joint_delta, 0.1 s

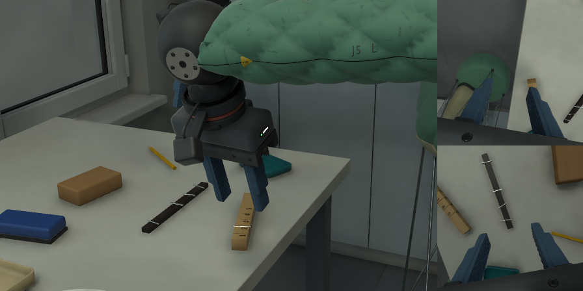R joints 101 31 -90 117 88 -78 44, 676 47 905, 23 21 -95, 68 -73 1, 55. L joints 123 64 -122 106 121 -88 80, 679 393 890, -24 -21 -95, 67 -74 -1, 45. Torso joints 448. Camera 840 1074 1218, -18 -92 -35, -98 21 -4

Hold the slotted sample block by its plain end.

R473489505531461547466500 L470497511523523558601500
